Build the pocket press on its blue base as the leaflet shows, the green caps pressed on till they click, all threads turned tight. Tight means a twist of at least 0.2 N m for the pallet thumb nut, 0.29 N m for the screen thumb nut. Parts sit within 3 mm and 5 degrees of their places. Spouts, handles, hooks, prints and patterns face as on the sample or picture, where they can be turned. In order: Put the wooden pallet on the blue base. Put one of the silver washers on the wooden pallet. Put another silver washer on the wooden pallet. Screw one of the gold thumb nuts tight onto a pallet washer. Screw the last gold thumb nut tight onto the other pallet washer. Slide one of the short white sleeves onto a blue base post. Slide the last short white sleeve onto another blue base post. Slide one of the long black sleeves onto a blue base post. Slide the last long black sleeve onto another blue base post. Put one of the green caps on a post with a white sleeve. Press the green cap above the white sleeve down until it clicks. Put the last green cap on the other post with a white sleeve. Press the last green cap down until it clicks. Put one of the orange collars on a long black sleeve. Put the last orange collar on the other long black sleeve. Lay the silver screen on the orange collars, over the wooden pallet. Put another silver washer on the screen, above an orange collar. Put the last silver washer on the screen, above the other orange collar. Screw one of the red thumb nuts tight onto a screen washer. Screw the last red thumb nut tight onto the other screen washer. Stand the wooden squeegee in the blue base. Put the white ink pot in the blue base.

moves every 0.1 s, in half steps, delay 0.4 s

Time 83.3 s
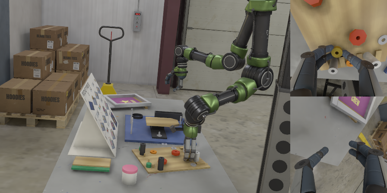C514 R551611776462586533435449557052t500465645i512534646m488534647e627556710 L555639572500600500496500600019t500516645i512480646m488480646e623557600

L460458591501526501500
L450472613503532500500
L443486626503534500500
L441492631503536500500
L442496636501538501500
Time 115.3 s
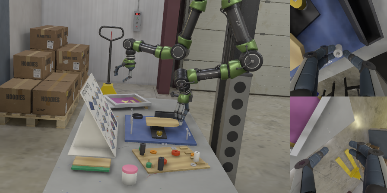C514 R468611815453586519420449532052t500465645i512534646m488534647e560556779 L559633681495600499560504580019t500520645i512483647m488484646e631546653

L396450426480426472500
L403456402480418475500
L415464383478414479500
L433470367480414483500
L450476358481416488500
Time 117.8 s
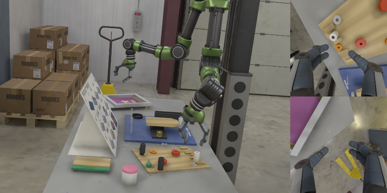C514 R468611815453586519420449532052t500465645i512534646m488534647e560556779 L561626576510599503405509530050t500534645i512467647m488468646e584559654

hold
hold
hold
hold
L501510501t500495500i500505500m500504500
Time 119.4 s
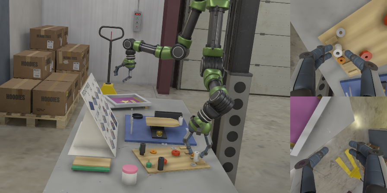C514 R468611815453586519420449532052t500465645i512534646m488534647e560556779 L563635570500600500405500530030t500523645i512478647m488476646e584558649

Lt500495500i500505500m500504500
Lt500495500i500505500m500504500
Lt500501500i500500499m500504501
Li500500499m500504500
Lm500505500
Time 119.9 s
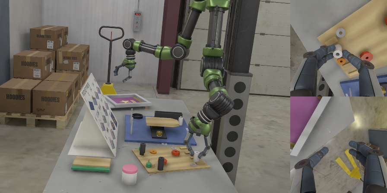C514 R468611815453586519420449532052t500465645i512534646m488534647e560556779 L563635570500600500405500530016t500516645i512484647m488482646e584558648

Lt500496499i500503500m500501500
L501496501t500491498i500506499m500502499
L502490504t500492498i500505499m500501499
L500478520i500505498m500503498
L501468545i500506498m500505498
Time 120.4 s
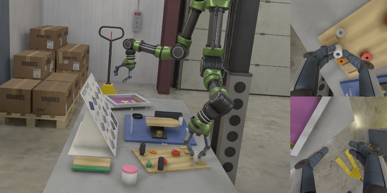C514 R468611815453586519420449532052t500465645i512534646m488534647e560556779 L563635570500600500405500530015t500517646i512484646m488486647e584558648

L499460579
L498458612
L497460636
L498462647t500494497i500507497
L496464651t500493497i500508497m500505498
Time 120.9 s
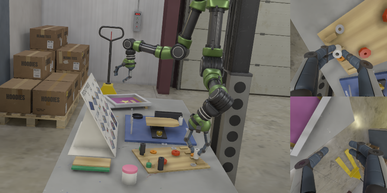C514 R468611815453586519420449532052t500465645i512534646m488534647e560556779 L563632574500600500405500530012t500514646i512485647m488485646e584558651

L498464650t500492497m500506498
L498464650501500501500
L498464647
L497468633
L498474606t500495498i500506498m500503499
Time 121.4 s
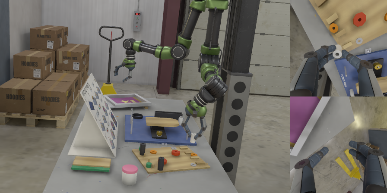C514 R468611815453586519420449532052t500465645i512534646m488534647e560556779 L562625600500600499405501530012t500514645i512485647m488485646e586557677

L499482574
L501490540
hold
hold
hold
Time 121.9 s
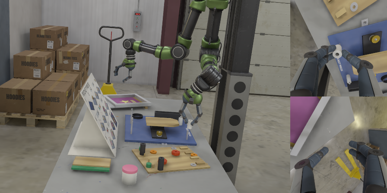C514 R468611815453586519420449532052t500465645i512534646m488534647e560556779 L562619626500600500405500530012t500514645i512485647m488485646e590549703

hold
hold
L501504499
L498510496499500499500
L497518492497500497500
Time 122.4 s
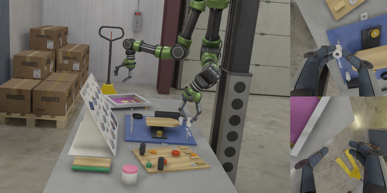C514 R468611815453586519420449532052t500465645i512534646m488534647e560556779 L561618629500600500405500530012t500514645i512485647m488485646e592546707

L497524489496500496500
L498524490496500496500
L498524493
L498526496
L500534497497500500500
L501542499
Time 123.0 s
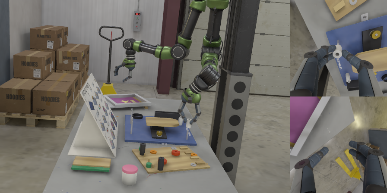C514 R468611815453586519420449532052t500465645i512534646m488534647e560556779 L561620629501600499405501530012t500514645i512485647m488485646e593547706

L501550499
L501552499
L503548500
L503536500
L503524500
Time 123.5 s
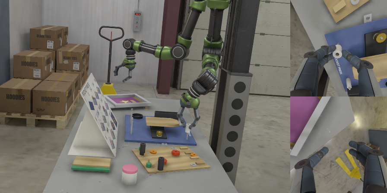C514 R468611815453586519420449532052t500465645i512534646m488534647e560556779 L560626628502600497405503530012t500514645i512485647m488485646e594547705

hold
hold
Li500507498m500504499
Lt500494498i500508497
Lt500493498i500509497m500505498
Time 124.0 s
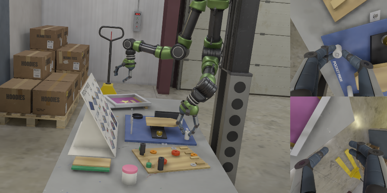C514 R468611815453586519420449532052t500465645i512534646m488534647e560556779 L560634628502600497405503530012t500514645i512485647m488485646e594548703

hold
Lt500495499i500507498m500504499
Lt500498499i500502499m500501500
L501500499t500501500i500499500m500499500
Lt500502500i500498500m500498500
L501498499t500503500i500497500m500496500
L501492499t500504500i500496500m500495500
L501482499t500512500i500487500m500487500
L498466496t500516500i500484500m500485500
L491454489t500514500i500487500
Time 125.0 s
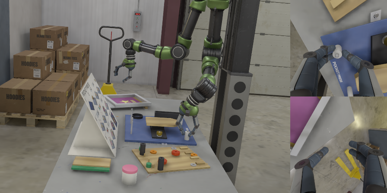C514 R468611815453586519420449532052t500465645i512534646m488534647e560556779 L560635628502600497405503530015t500516645i512484647m488484646e594549703

L471452467501504501500i500493500
L448462445501506501500
L423476421501508501500
L406488407503510500500
L397494399503510503500
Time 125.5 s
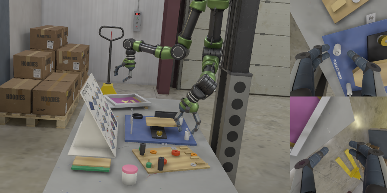C514 R468611815453586519420449532052t500465645i512534646m488534647e560556779 L560630627502600497405503530047t500532645i512468647m488469646e594548703

L393496395503510503500
L393498395503510503500
L394498396501510501500
L394498396501510501500
L394496396500510503500
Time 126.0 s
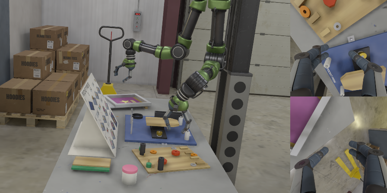C514 R468611815453586519420449532052t500465645i512534646m488534647e560556779 L544626611502600498406502535050t500534645i512467647m488467646e595555686

L396496398502510504500
L400496402502510504500
L416498417
L438496438501506501500
L464496463
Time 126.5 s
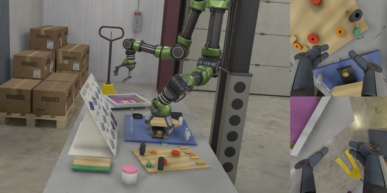C514 R468611815453586519420449532052t500465645i512534646m488534647e560556779 L523626591501600499409501541050t500534645i512467647m488467646e584559660

L483496483
hold
hold
hold
hold
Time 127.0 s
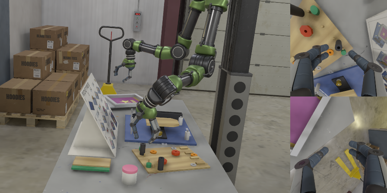C514 R468611815453586519420449532052t500465645i512534646m488534647e560556779 L508626577500600501411500546050t500534645i512467647m488467646e571556641

L501510501t500496500i500504500m500504500
L503520500t500495500i500505500m500505500
L503528500t500495500i500505500
L503528500499500501500t500495500i500505500m500505500
L501526501t500495500i500505500m500505500
L501522501t500495500i500505500
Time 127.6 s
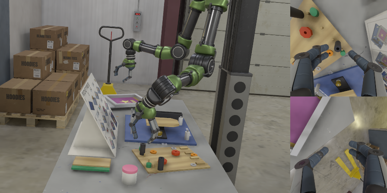C514 R468611815453586519420449532052t500465645i512534646m488534647e560556779 L508626577500600500411500546049t500534645i512467647m488467646e571555640

L501518501t500495500i500505500m500504500
L501514501t500495500i500505500m500504500
Lt500495500i500505500m500504500
Lt500495500i500505500m500504500
Lt500495500i500505500m500504500
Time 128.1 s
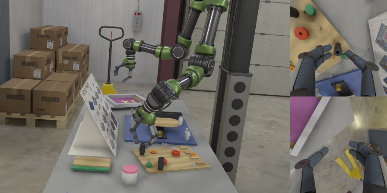C514 R468611815453586519420449532052t500465645i512534646m488534647e560556779 L508631577500600500411500546034t500526645i512475647m488475646e570555639

Lt500495500i500505500m500504500
Lt500495500i500505500m500504500
Lt500495500i500505500m500504500
Lt500501500i500501500m500504500
Lm500505500
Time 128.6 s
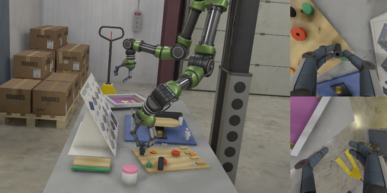C514 R468611815453586519420449532052t500465645i512534646m488534647e560556779 L508633577500600500411500546020t500518645i512482647m488480646e570555639

Lt500496498i500504498m500501499
Lt500491497i500506498m500502499
L501496501
L501488501m500503499
L502480507t500494498i500506498
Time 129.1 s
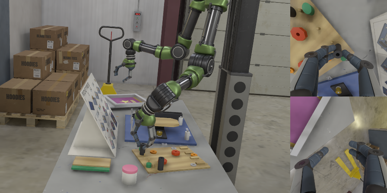C514 R468611815453586519420449532052t500465645i512534646m488534647e560556779 L508633577499600500411500546015t500517646i512485647m488485647e570555639

L500468514m500504498
L498462528
L494456547
L493456562
L492456575
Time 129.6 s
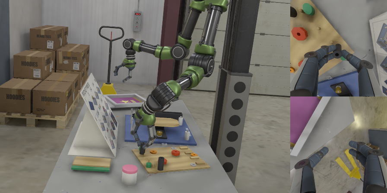C514 R468611815453586519420449532052t500465645i512534646m488534647e560556779 L508632577499600500411500546012t500514645i512485647m488484647e570555639

L491456582
L489456584
L489456584
L489456584
L489456584
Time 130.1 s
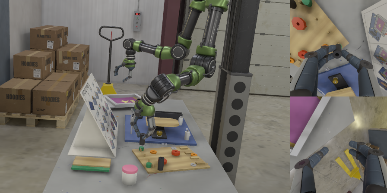C514 R468611815453586519420449532052t500465645i512534646m488534647e560556779 L507625586500600500411500546012t500514645i512485647m488484646e574557647

L489456584
L489456584
L489456584
L491458585
L491458585
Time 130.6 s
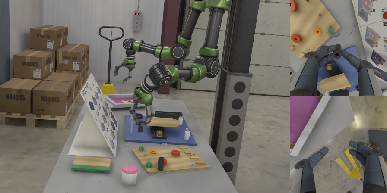C514 R468611815453586519420449532052t500465645i512534646m488534647e560556779 L504616602500600499411500546012t500514645i512485647m488484646e580559657

L488460591
L487466601
L484478615
L482490629
L482502638
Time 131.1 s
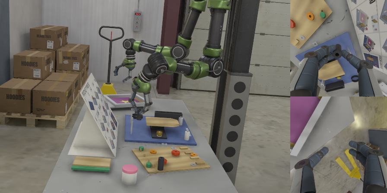C514 R468611815453586519420449532052t500465645i512534646m488534647e560556779 L502608618500600499411500546012t500514645i512485647m488484646e587559663

L482508643
L482512643i500508497m500505499
L481514642t500493498
L483512628t500492497i500509496m500506498
L487510604i500509497
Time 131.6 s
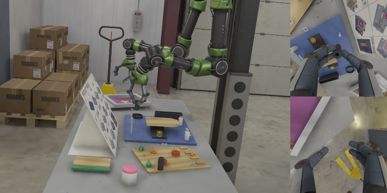C514 R468611815453586519420449532052t500465645i512534646m488534647e560556779 L498604641500600499411500546012t500514645i512485647m488484646e594558665

L492506570
L497504538
hold
Lt500495498i500506498m500503499
hold
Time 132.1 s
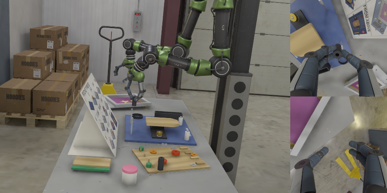C514 R468611815453586519420449532052t500465645i512534646m488534647e560556779 L495607667500600499411500546012t500514645i512486646m488485646e597558661

hold
L500502497499500499500
L497508494
L494516492497500497500
L493524490496500496500
L494526492
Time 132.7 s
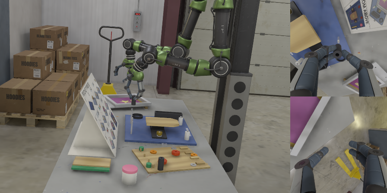C514 R468611815453586519420449532052t500465645i512534646m488534647e560556779 L494607672500600500411500546012t500514645i512486647m488485646e596558661

L497526494
L500534497
L501542499
L501554499
L501560499
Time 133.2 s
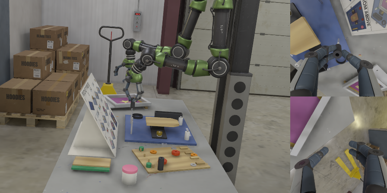C514 R468611815453586519420449532052t500465645i512534646m488534647e560556779 L493610671502600498411502546012t500514645i512486647m488485646e594558661

L501564499
L501566499
L503562500
L503556500
L503542500
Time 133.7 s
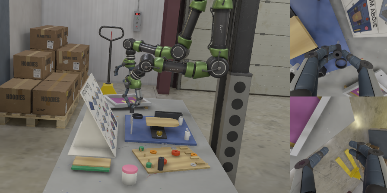C514 R468611815453586519420449532052t500465645i512534646m488534647e560556779 L492619670502600498411503546012t500514645i512486647m488485646e593558661

L503528500
hold
hold
hold
hold
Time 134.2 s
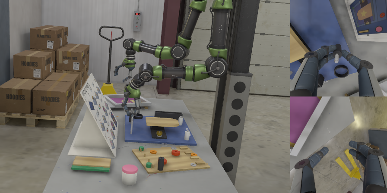C514 R468611815453586519420449532052t500465645i512534646m488534647e560556779 L492631670502600498411503546012t500514645i512486647m488485646e592559661

Lt500497499i500503499m500502499
Lt500499500i500501500m500501500
L501498499t500502500i500498500m500498500
L501496499t500503500i500497500m500497500
L501490499t500504500i500496500m500496500
L501482499t500509500i500491500m500492500
L503464500t500516500i500485499m500484500
L503446500t500515500i500486499m500487500
